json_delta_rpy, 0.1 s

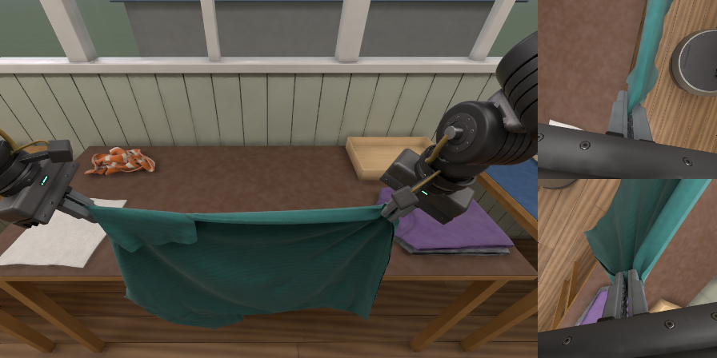R 446 -226 342, 29 11 -95, 63 73 27, 4. L 443 317 341, 24 -34 -91, -97 -1 -25, 3. Base. Head 0 40. Camera 135 0 684, 77 0 -64, 0 -100 0

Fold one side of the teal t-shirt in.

{"right": {"position": {"x": -0.2, "y": -0.5, "z": -9.4}, "grip": 0.00}, "left": {"position": {"x": 0.1, "y": -0.1, "z": -9.5}, "grip": 0.01}}
